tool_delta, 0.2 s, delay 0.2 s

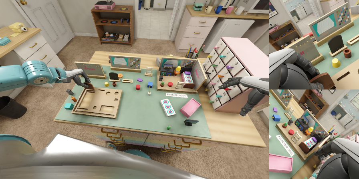R 377 328 195, 0 100 0, -10 0 100, 96, tips 15 -12 123, 21 106 124, 4 106 125. L -270 435 352, 26 97 -3, -12 0 -99, 1, tips 15 -37 124, 23 -54 125, 7 -54 125. Base. Head 14 54. Camera 525, 0 81 59, 100 0 0

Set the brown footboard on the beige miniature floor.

R500500500 L497500512500500500499t501489497i499506498m499505497 B500500500
